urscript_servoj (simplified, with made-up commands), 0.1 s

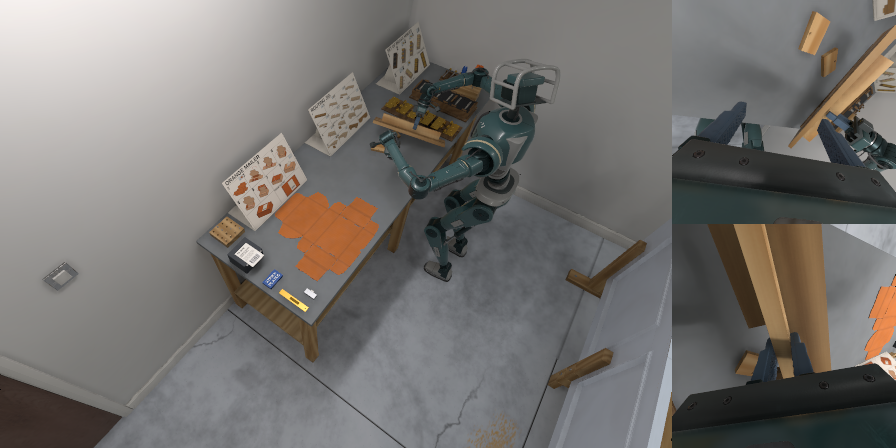R joints 83 35 -90 93 -76 64 34, 481 -47 139, -4 49 -87, -31 82 48, 19. L joints 76 66 -72 100 -66 73 -126, 463 231 202, 5 -59 -80, 38 -73 56, 98. Torso joints 417. Base. Camera -133 1592 1614, 32 -46 -82, -81 -59 1
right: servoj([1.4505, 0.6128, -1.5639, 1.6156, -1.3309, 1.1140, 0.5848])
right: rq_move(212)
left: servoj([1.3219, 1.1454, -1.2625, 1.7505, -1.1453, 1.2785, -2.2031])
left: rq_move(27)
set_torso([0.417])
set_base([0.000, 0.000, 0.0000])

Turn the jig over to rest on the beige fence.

right: servoj([1.3679, 0.7655, -1.4625, 1.6884, -1.1700, 1.0402, 0.5606])
right: rq_move(254)
left: servoj([1.2348, 1.1424, -1.2069, 1.7854, -0.9493, 1.1100, -2.2493])
left: rq_move(23)
set_base([0.000, 0.000, 0.0001])
